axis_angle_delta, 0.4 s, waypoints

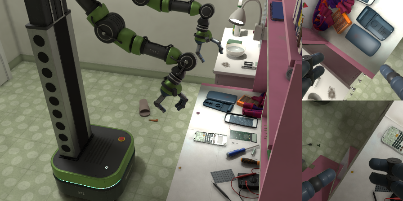R 596 -293 214, 1 0 -100, 82 58 0, 46, tips 0 -33 132, 12 31 132, -12 31 132. L 703 180 249, 46 -1 -89, -82 -39 -42, 87, tips 0 52 146, 12 -52 147, -12 -52 147. Camera 843 -1366 1064, -24 77 -59, 96 28 -3

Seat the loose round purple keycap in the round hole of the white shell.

right position: 0.9 4.5 -0.5; rotation: -0.02 -0.01 1.00 19.3; gripper: 3.1; thumb: 0.0 1.0 -0.4; index: 0.0 -0.8 -0.3; middle: 0.0 -0.8 -0.3
left position: 1.3 0.6 -2.0; rotation: -0.48 -0.47 0.74 19.8; gripper: 9.3; thumb: 0.0 0.4 -0.1; index: 0.0 -0.2 -0.1; middle: 0.0 -0.2 -0.1
